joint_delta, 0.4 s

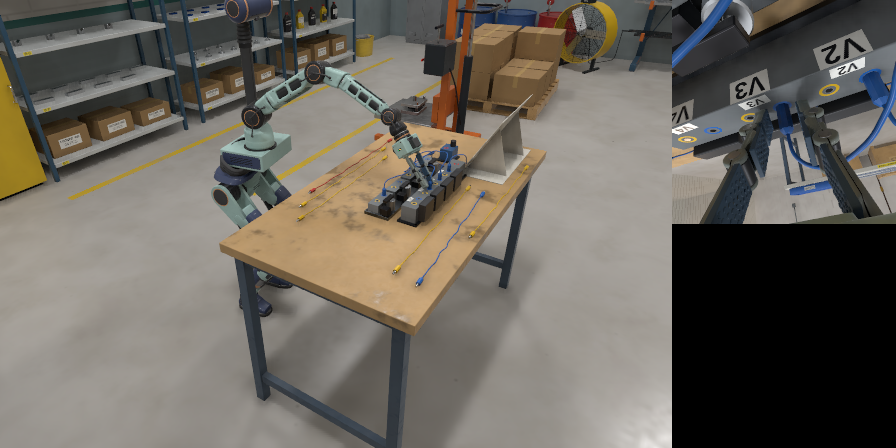R joints -6 51 -16 67 -5 24 25, 826 -96 98, 61 -24 -75, 36 93 -1, 29. Torso joints 280. Base. Camera 1184 -1739 944, -35 77 -53, 92 40 -2

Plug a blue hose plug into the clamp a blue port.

R498483504501503534498500
